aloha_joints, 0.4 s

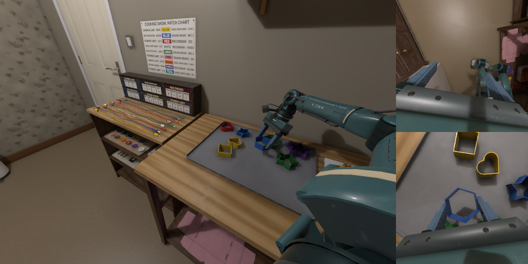R joints 85 87 -90 68 -66 84 -91, 394 -577 80, 14 36 -92, 94 -34 1, 65. L joints 8 113 13 105 118 -103 19, 333 434 296, 0 0 -100, 0 -100 0, 110. Torso joints 325. Base. Head -32 33. Camera 105 -47 473, 71 -44 -55, -53 -85 0
[0.136, 1.975, 0.224, 1.828, 2.064, -1.797, 0.334, 1.00, 1.486, 1.511, -1.576, 1.185, -1.144, 1.475, -1.585, 0.59, 0.325, 0.000, 0.000, 0.000, -0.559, 0.577]

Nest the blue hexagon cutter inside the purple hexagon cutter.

[0.136, 1.975, 0.224, 1.828, 2.064, -1.796, 0.334, 1.00, 1.608, 1.772, -1.632, 1.353, -1.178, 1.556, -1.607, 0.52, 0.325, 0.000, 0.000, 0.000, -0.559, 0.577]
